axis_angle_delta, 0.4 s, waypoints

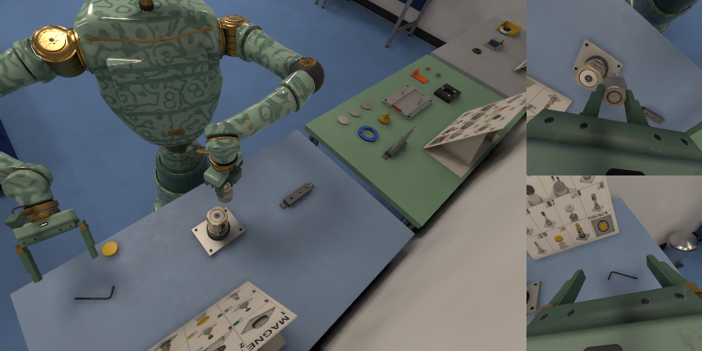R 551 -324 159, 81 13 -57, 15 -99 0, 110. L 471 90 186, 1 1 -100, -63 77 0, 36. Base. Camera 866 -15 855, -50 28 -82, 35 93 10

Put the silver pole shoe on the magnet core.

right position: -0.1 0.0 0.0
left position: 1.1 -2.0 0.5; rotation: -0.02 -0.01 1.00 28.3; gripper: 0.0
base: 0.0 0.0 0.0
